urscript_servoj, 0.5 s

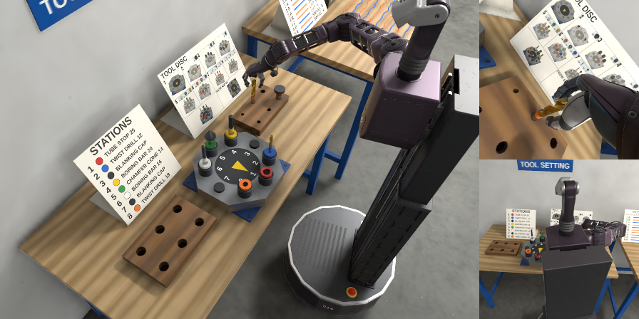R joints 63 58 -82 94 47 -47 47, 551 -264 917, 0 0 -100, 100 6 0, 38, tips 13 14 104, 20 64 106, 5 65 105, -8 33 56, -18 33 50. Torso joints 738. Base. Camera 220 920 1997, 19 -58 -79, -95 -32 1
servoj([1.0966, 1.0180, -1.4337, 1.6474, 0.8279, -0.8213, 0.8216])
rq_move(134)
set_thumb([0.013, 0.014, 0.104])
set_index([0.020, 0.064, 0.106])
set_middle([0.005, 0.065, 0.105])
set_ring([-0.008, 0.033, 0.056])
set_little([-0.018, 0.033, 0.050])
set_torso([0.738])
set_base([0.000, 0.000, 0.0000])

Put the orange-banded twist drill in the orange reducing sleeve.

servoj([1.0971, 1.0187, -1.4336, 1.6482, 0.8276, -0.8216, 0.8218])
rq_move(186)
set_thumb([0.013, 0.021, 0.104])
set_index([0.020, 0.053, 0.106])
set_middle([0.006, 0.056, 0.105])
set_base([0.000, 0.000, -0.0005])
